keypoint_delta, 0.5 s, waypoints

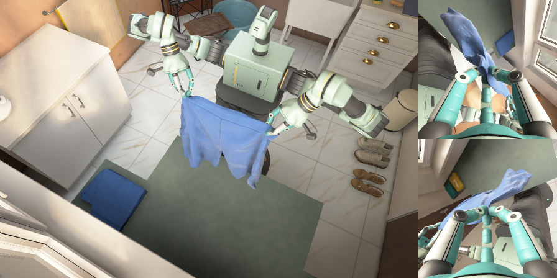R -88 748 616, 24 85 -46, 11 45 89, 2, tips 0 -7 147, 5 8 147, -9 5 147. L 209 748 457, -52 85 -7, -39 -30 -87, 0, tips 0 9 148, 6 -6 149, -4 -6 148. Base. Camera 2183, 0 87 49, 100 0 0

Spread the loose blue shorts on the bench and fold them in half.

R501500501495483465503518534t500529478i467476466m536480468 L502500500480484460516513542t500467477i462524462m534523464 B501499500
